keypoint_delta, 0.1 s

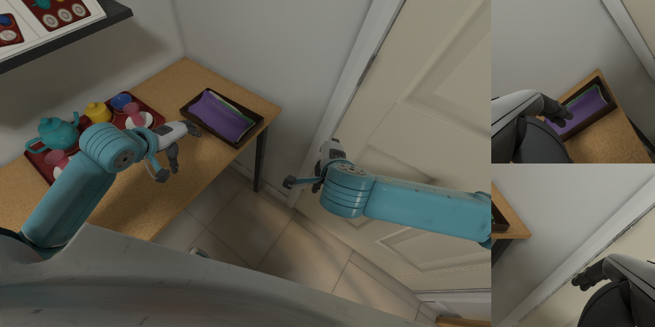R 193 475 283, 8 98 20, 34 -21 91, 96, tips 15 -12 123, 21 101 126, 4 106 126. L -162 473 336, 7 99 15, -41 17 -89, 96, tips 16 13 123, 22 -106 124, 4 -106 125. Base. Head 15 58. Camera 608, 0 85 53, 100 0 0

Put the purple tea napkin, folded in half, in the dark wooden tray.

R499500501500500500500501500t500500501i500504499m500500500 L499501501501499500501499500t500500500i500500500m500500500 B475471501
